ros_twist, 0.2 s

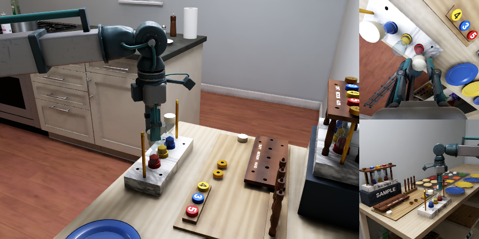R 603 355 138, 0 -1 -100, 70 -71 1, 32. Base. Camera 936 -220 488, -37 82 -43, 91 42 1

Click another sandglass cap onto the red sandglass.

twist: {linear: {x: 0.001, y: 0.000, z: 0.011}, angular: {x: 0.00, y: 0.00, z: 0.00}}
gripper: {position: 0.020}
cmd_vel: {linear: {x: 0.000, y: 0.000}, angular: {z: 0.00}}
